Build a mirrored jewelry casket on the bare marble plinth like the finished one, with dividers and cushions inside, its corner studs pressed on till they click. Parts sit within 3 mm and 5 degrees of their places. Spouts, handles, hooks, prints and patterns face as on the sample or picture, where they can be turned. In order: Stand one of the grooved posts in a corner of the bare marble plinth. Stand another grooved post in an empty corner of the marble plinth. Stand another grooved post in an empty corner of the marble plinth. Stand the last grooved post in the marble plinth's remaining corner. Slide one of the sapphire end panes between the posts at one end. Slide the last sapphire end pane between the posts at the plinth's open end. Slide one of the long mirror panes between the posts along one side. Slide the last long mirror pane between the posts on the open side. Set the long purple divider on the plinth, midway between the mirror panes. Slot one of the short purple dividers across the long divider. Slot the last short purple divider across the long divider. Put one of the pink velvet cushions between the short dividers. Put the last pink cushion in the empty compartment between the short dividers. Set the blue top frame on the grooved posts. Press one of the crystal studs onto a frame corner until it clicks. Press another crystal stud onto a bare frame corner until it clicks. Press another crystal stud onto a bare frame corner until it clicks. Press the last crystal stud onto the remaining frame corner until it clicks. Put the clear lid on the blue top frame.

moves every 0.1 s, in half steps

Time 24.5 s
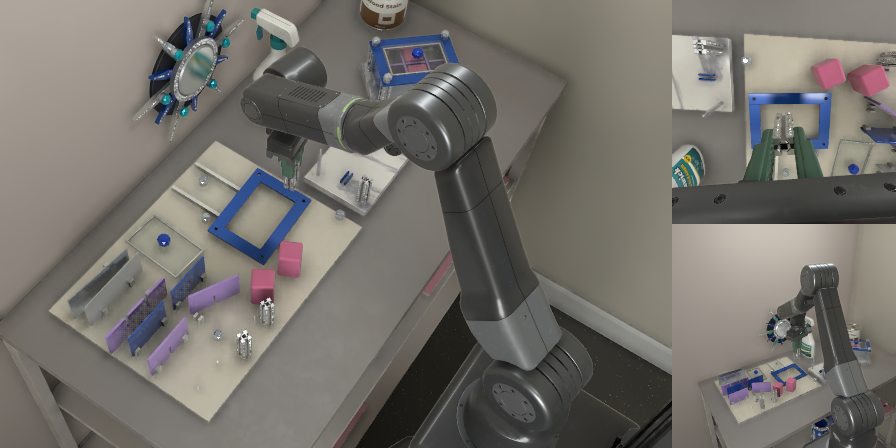C557 R502815487501600500456500410019e543703422

R550498597503512500500
R550498597503514500500
R549502594502514501500
R541522578500512500500
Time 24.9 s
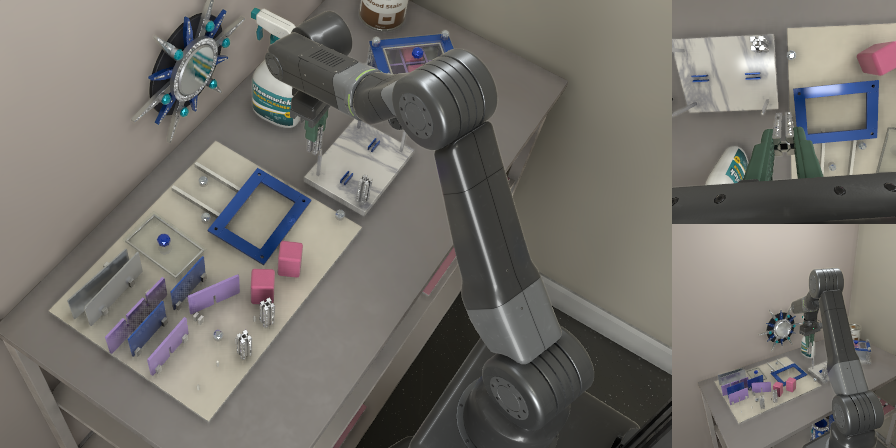C557 R512816508500600500447500415019e546709434

R530540557501508498500
R514542531
R506530509
R501514498
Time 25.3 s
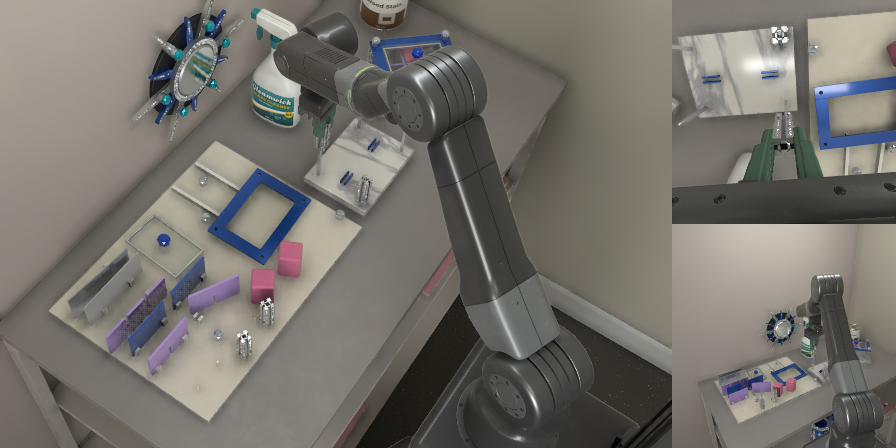C557 R515824514501600500445501416019e545715442

hold
hold
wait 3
R499498494
hold
